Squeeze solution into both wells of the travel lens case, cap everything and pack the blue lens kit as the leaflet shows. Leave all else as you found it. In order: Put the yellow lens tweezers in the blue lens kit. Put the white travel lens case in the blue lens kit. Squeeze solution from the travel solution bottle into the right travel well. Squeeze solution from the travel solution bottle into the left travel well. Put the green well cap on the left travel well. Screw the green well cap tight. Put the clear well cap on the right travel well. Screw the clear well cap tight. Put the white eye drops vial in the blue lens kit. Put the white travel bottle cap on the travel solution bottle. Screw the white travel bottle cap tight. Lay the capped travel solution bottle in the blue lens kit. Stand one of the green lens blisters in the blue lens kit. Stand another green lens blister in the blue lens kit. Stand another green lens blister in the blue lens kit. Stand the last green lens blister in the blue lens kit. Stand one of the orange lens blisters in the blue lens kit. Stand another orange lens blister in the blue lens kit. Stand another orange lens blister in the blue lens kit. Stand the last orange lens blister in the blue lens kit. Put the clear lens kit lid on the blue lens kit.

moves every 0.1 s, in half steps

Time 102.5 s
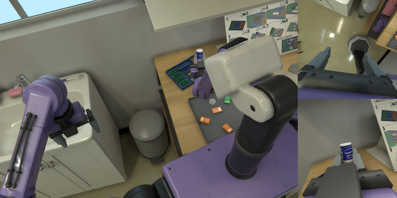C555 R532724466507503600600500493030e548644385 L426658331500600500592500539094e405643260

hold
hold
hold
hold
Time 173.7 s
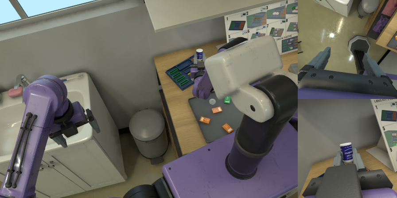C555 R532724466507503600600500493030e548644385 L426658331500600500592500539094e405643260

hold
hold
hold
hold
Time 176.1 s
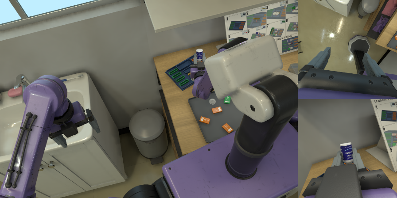C555 R532724466507503600600500493030e548644385 L426658331500600500592500539094e405643260

hold
hold
hold
hold
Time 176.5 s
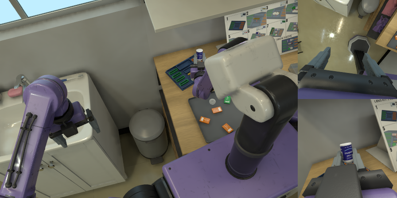C555 R532724466507503600600500493030e548644385 L426658331500600500592500539094e405643260

hold
hold
hold
hold
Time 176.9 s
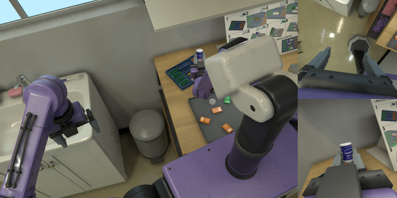C555 R532724466507503600600500493030e548644385 L426658331500600500592500539094e405643260

hold
hold
hold
hold
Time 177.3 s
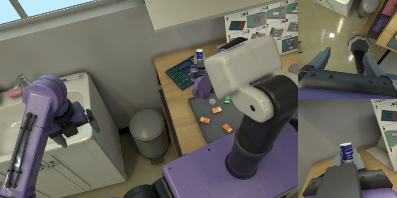C555 R532724466507503600600500493030e548644385 L426658331500600500592500539094e405643260

hold
hold
hold
hold
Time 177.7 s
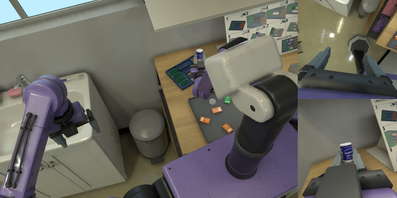C555 R532724466507503600600500493030e548644385 L426658331500600500592500539094e405643260

hold
hold
hold
hold
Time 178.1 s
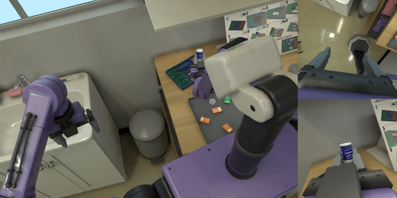C555 R532724466507503600600500493030e548644385 L426658331500600500592500539094e405643260

hold
hold
hold
hold
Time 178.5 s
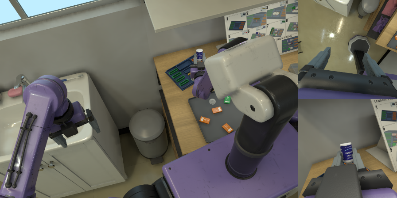C555 R532724466507503600600500493030e548644385 L426658331500600500592500539094e405643260

hold
hold
hold
hold
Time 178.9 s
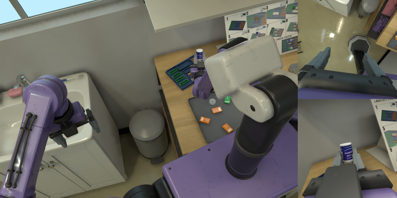C555 R532724466507503600600500493030e548644385 L426658331500600500592500539094e405643260

hold
hold
hold
hold
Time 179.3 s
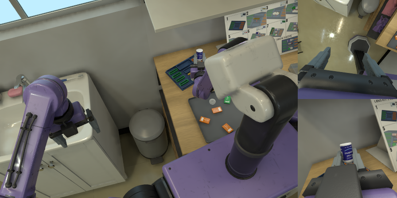C555 R532724466507503600600500493030e548644385 L426658331500600500592500539094e405643260

hold
hold
hold
hold
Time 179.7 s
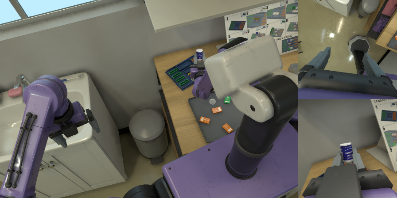C555 R532724466507503600600500493030e548644385 L426658331500600500592500539094e405643260

hold
hold
hold
hold
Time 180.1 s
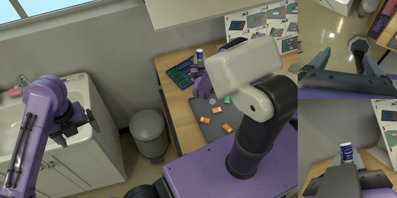C555 R532724466507503600600500493030e548644385 L426658331500600500592500539094e405643260

hold
hold
hold
hold
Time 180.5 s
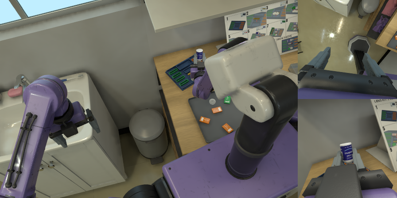C555 R532724466507503600600500493030e548644385 L426658331500600500592500539094e405643260

hold
hold
hold
hold
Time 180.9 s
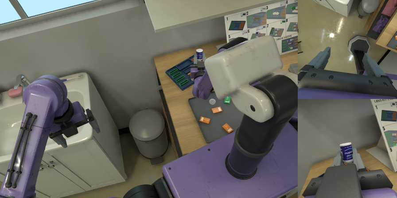C555 R532724466507503600600500493030e548644385 L426658331500600500592500539094e405643260

hold
hold
hold
hold
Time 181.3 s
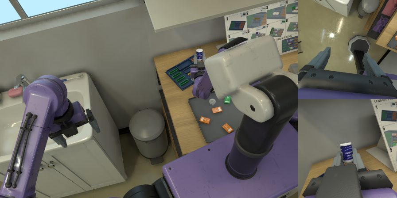C555 R532724466507503600600500493030e548644385 L426658331500600500592500539094e405643260

hold
hold
hold
hold
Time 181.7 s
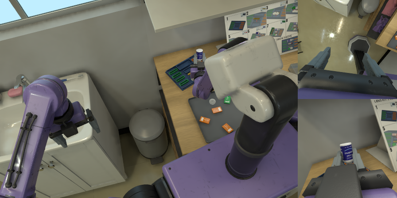C555 R532724466507503600600500493030e548644385 L426658331500600500592500539094e405643260

hold
hold
hold
hold
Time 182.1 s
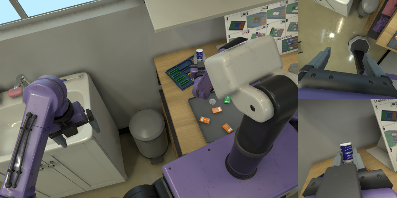C555 R532724466507503600600500493030e548644385 L426658331500600500592500539094e405643260

hold
hold
hold
hold
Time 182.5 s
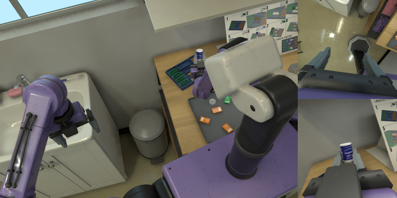C555 R532724466507503600600500493030e548644385 L426658331500600500592500539094e405643260

hold
hold
hold
hold
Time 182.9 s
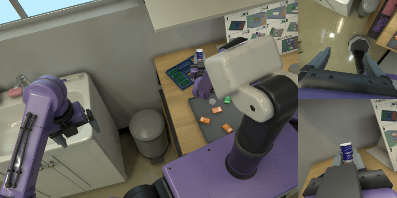C555 R532724466507503600600500493030e548644385 L426658331500600500592500539094e405643260

hold
hold
hold
hold
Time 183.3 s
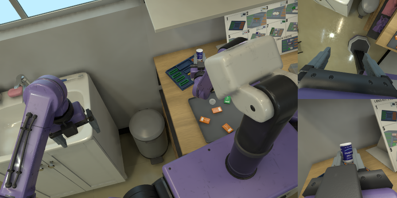C555 R532724466507503600600500493030e548644385 L426658331500600500592500539094e405643260

hold
hold
hold
hold
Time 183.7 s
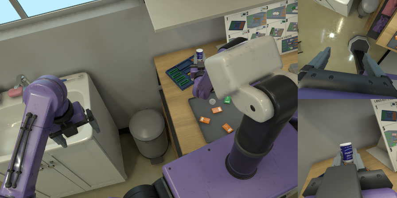C555 R532724466507503600600500493030e548644385 L426658331500600500592500539094e405643260

hold
hold
hold
hold
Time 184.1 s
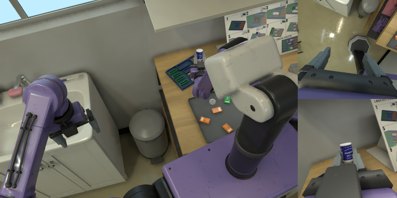C555 R532724466507503600600500493030e548644385 L426658331500600500592500539094e405643260

hold
hold
hold
hold
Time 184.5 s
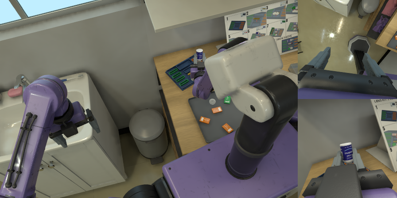C555 R532724466507503600600500493030e548644385 L426658331500600500592500539094e405643260

hold
hold
hold
hold
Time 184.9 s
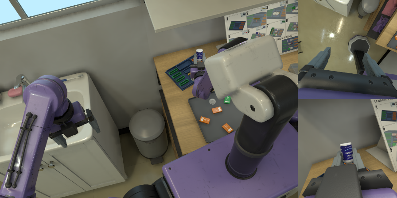C555 R532724466507503600600500493030e548644385 L426658331500600500592500539094e405643260

hold
hold
hold
hold
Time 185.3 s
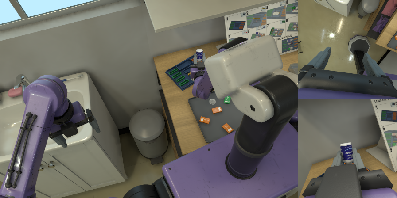C555 R532724466507503600600500493030e548644385 L426658331500600500592500539094e405643260

hold
hold
hold
hold
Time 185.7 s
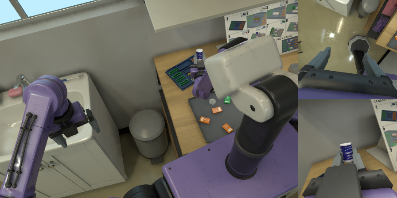C555 R532724466507503600600500493030e548644385 L426658331500600500592500539094e405643260

hold
hold
hold
hold
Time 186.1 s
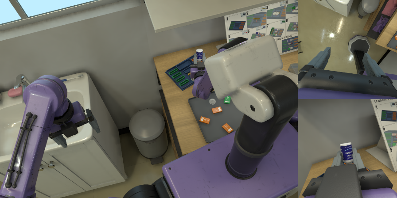C555 R532724466507503600600500493030e548644385 L426658331500600500592500539094e405643260

hold
hold
hold
hold
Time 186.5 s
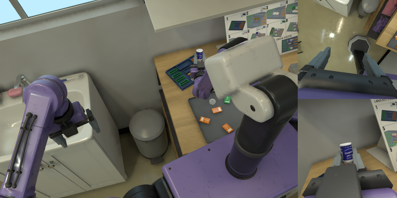C555 R532724466507503600600500493030e548644385 L426658331500600500592500539094e405643260

hold
hold
hold
hold
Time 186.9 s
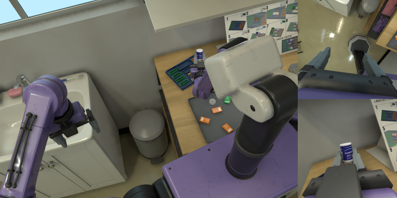C555 R532724466507503600600500493030e548644385 L426658331500600500592500539094e405643260

hold
hold
hold
hold
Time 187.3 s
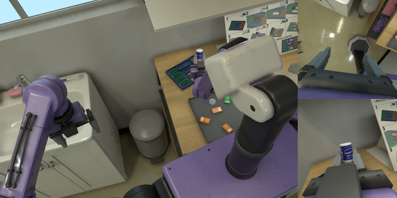C555 R532724466507503600600500493030e548644385 L426658331500600500592500539094e405643260

hold
hold
hold
hold
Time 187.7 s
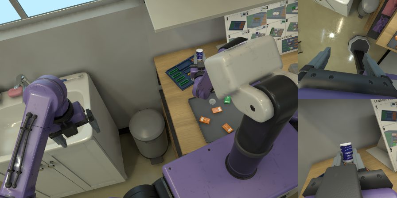C555 R532724466507503600600500493030e548644385 L426658331500600500592500539094e405643260

hold
hold
hold
hold
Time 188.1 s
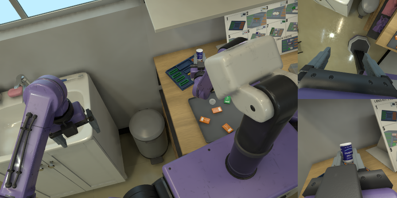C555 R532724466507503600600500493030e548644385 L426658331500600500592500539094e405643260

hold
hold
hold
hold
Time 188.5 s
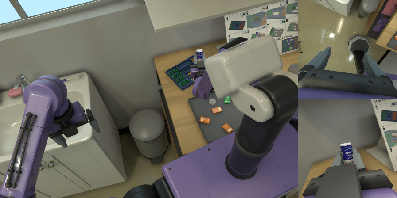C555 R532724466507503600600500493030e548644385 L426658331500600500592500539094e405643260

hold
hold
hold
hold
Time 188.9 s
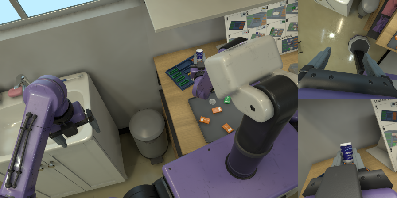C555 R532724466507503600600500493030e548644385 L426658331500600500592500539094e405643260

hold
hold
hold
hold
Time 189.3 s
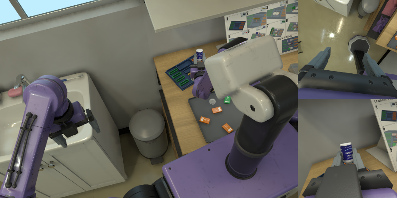C555 R532724466507503600600500493030e548644385 L426658331500600500592500539094e405643260

hold
hold
hold
hold
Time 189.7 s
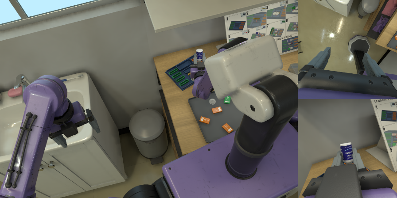C555 R532724466507503600600500493030e548644385 L426658331500600500592500539094e405643260

hold
hold
hold
hold
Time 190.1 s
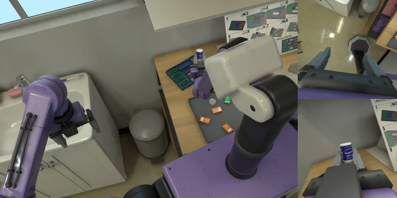C555 R532724466507503600600500493030e548644385 L426658331500600500592500539094e405643260

hold
hold
hold
hold
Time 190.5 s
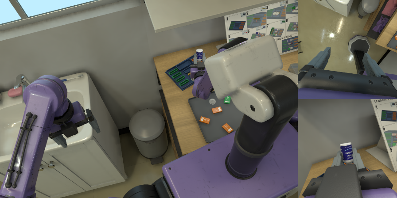C555 R532724466507503600600500493030e548644385 L426658331500600500592500539094e405643260

hold
hold
hold
hold
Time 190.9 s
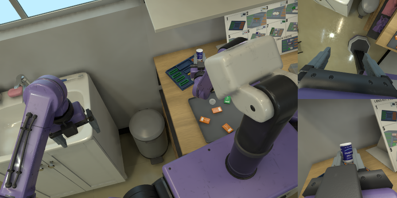C555 R532724466507503600600500493030e548644385 L426658331500600500592500539094e405643260

hold
hold
hold
hold
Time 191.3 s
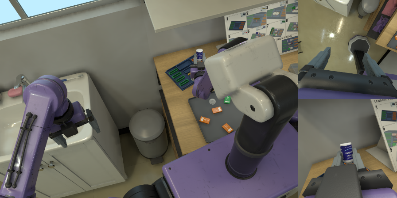C555 R532724466507503600600500493030e548644385 L426658331500600500592500539094e405643260

hold
hold
hold
hold
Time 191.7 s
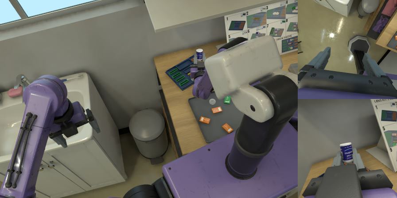C555 R532724466507503600600500493030e548644385 L426658331500600500592500539094e405643260

hold
hold
hold
hold
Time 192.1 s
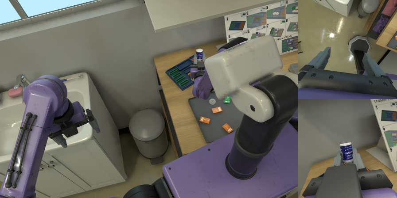C555 R532724466507503600600500493030e548644385 L426658331500600500592500539094e405643260

hold
hold
hold
hold
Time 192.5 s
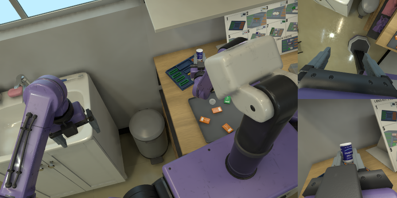C555 R532724466507503600600500493030e548644385 L426658331500600500592500539094e405643260

hold
hold
hold
hold
